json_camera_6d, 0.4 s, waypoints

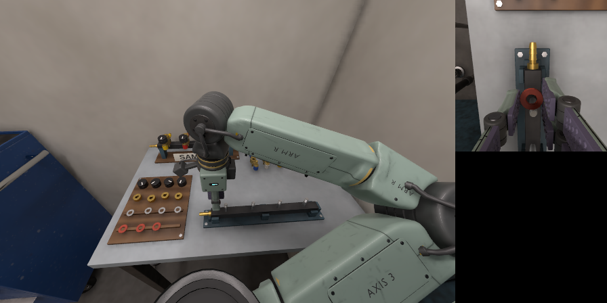R -32 131 412, -1 77 64, -6 -64 76, 23. Base. Camera 467, 0 -77 -64
{"arm": {"position": [-0.032, 0.131, 0.412], "rotation": [-0.998, 0.032, -0.056, -0.063, -0.641, 0.765], "gripper": 0.023}, "base": [0.000, 0.000, 0.000]}

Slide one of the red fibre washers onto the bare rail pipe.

{"arm": {"position": [-0.009, 0.132, 0.419], "rotation": [-0.998, 0.038, -0.051, -0.064, -0.640, 0.765], "gripper": 0.021}, "base": [0.000, 0.000, 0.000]}
